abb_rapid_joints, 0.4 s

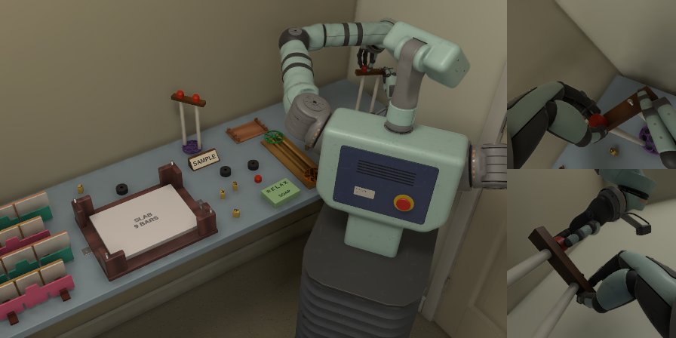R joints 53 2 -48 62 -99 -53 153, 617 121 198, 90 45 0, 0 0 100, 2, tips 13 28 104, 13 47 106, 5 38 53. L joints 97 52 -76 93 105 -121 142, 581 183 222, 0 0 -100, -75 -66 0, 17, tips 14 -25 104, 20 -54 105, 5 -55 105. Torso joints 252. Base. Camera -1104 -79 1221, 70 28 -66, 37 -93 0
T_ROB_R: MoveAbsJ [53.4,2.2,-48.1,61.5,-98.7,-52.7,153.2], vmax, fine, tool0;
T_ROB_R: g_MoveTo 1.9;
T_ROB_R: Set_thumb [12.8,28.1,104.4];
T_ROB_R: Set_index [13.4,47.1,105.8];
T_ROB_R: Set_middle [5.5,38.0,52.5];
T_ROB_L: MoveAbsJ [97.2,52.1,-76.1,93.1,104.7,-120.6,142.0], vmax, fine, tool0;
T_ROB_L: g_MoveTo 17.3;
T_ROB_L: Set_thumb [13.8,-25.0,103.7];
T_ROB_L: Set_index [19.7,-54.5,104.9];
T_ROB_L: Set_middle [4.9,-55.3,104.9];
Set_torso [251.8];
Set_base [0.0,0.0,0.0];

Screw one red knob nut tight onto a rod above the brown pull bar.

T_ROB_R: MoveAbsJ [53.4,2.2,-48.1,61.4,-98.7,-52.7,153.3], vmax, fine, tool0;
T_ROB_R: g_MoveTo 0.0;
T_ROB_R: Set_thumb [16.5,57.8,89.6];
T_ROB_R: Set_index [21.7,12.5,82.9];
T_ROB_R: Set_middle [5.5,38.0,52.4];
T_ROB_L: MoveAbsJ [81.2,61.3,-57.0,100.2,90.9,-89.8,77.9], vmax, fine, tool0;
T_ROB_L: g_MoveTo 1.1;
T_ROB_L: Set_thumb [13.0,-35.2,101.6];
T_ROB_L: Set_index [19.7,-49.5,103.9];
T_ROB_L: Set_middle [4.9,-49.3,102.9];
Set_base [0.0,-0.1,0.0];
